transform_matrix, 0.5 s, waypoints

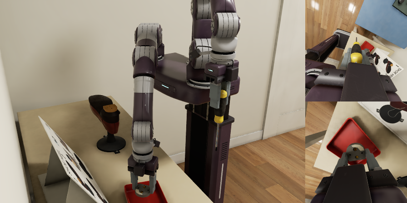R 350 236 73, -1 -1 -100, 63 -78 0, 55. L 180 397 419, 0 0 -100, 99 14 0, 29. Base. Camera 798 1023 795, -48 -78 -40, -85 53 -1
right matrix: 0.776 0.631 -0.007 0.350 0.631 -0.776 -0.007 0.236 -0.010 0.001 -1.000 0.073; gripper: 0.055
left matrix: -0.142 0.990 -0.002 0.180 0.990 0.142 0.001 0.397 0.001 -0.001 -1.000 0.419; gripper: 0.029
base: 0.000 0.000 0.000

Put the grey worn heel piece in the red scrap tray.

right matrix: 0.776 0.631 -0.007 0.339 0.631 -0.776 -0.005 0.231 -0.008 -0.001 -1.000 0.021; gripper: 0.044
left matrix: -0.142 0.990 -0.001 0.180 0.990 0.142 0.002 0.397 0.002 -0.001 -1.000 0.420; gripper: 0.000
